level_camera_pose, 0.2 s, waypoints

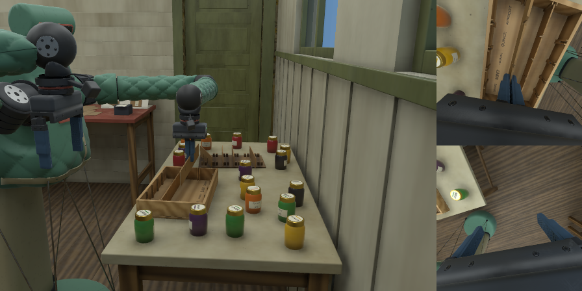R -313 212 727, 0 100 0, -14 0 -99, 110. L -94 376 1241, 0 100 0, -99 0 12, 2. Base. Camera 526, 0 26 97, 100 0 0
R422553432500600500486500401110 L477594560500600500401500512002 B500500500

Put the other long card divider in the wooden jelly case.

L477597560500600500401500512000
